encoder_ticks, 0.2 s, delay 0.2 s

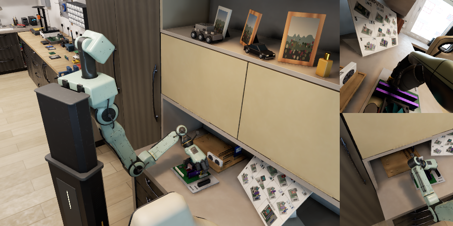R joints 20 14 100 -50 -102 87, 497 -332 68, 12 -26 -96, -49 -86 17, 0, tips 20 49 148, 31 66 150, 9 67 149, -14 51 67. Torso joints 581. Base. Camera -702 -895 1148, 73 49 -47, 56 -83 1
2278,2205,3187,1484,885,3035,0,20,49,148,31,66,150,9,67,149,-14,51,67,581,0,0,2048

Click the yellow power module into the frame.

2281,2207,3190,1485,883,3029,1,20,48,148,31,67,150,9,67,149,-14,51,67,581,0,0,2048
